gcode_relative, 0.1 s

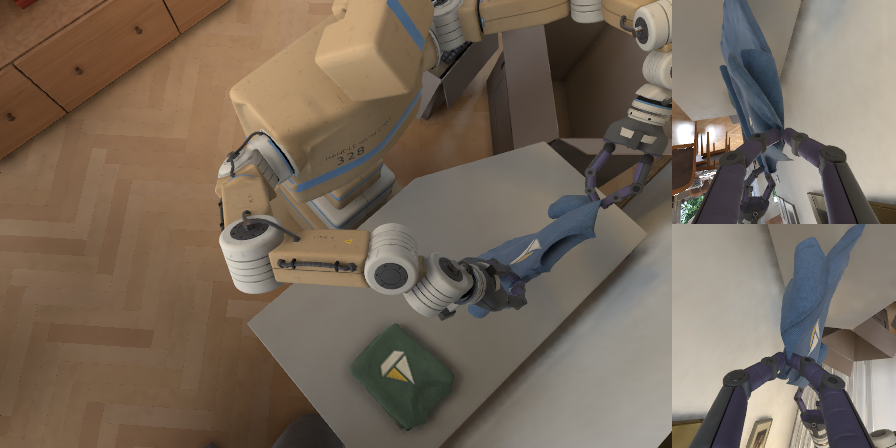R 530 -60 1179, 39 62 -67, -92 27 -29, 0, tips 0 -4 146, 0 8 148. L 530 179 1164, 40 -62 -67, 92 28 29, 0, tips 0 5 147, 0 -11 148. Base. Camera 423 -358 1941, -22 17 -96, 65 76 -2

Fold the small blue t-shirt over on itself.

T1 G91 G1 X-1.7 Y0.1 Z1.0
T2 G91 G1 X-1.6 Y0.2 Z1.1
